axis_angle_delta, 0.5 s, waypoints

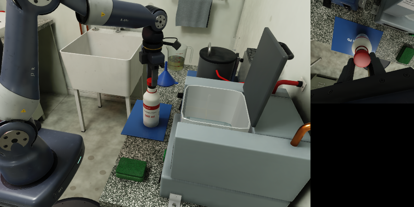R 379 348 226, 0 1 -100, 55 -83 -1, 39. Camera 523 -347 646, -14 79 -60, 98 20 3

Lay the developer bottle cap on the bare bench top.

position: -1.3 -4.6 0.3; rotation: 0.00 -0.02 -1.00 13.6; gripper: 2.9
